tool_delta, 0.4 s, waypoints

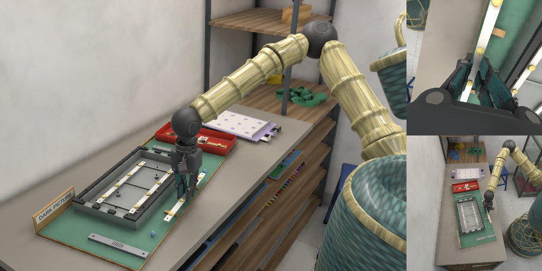R -41 691 968, -1 100 -1, -92 0 39, 15. Camera 741, 1 46 89, 100 -1 0

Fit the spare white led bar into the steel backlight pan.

R499523462500500500494
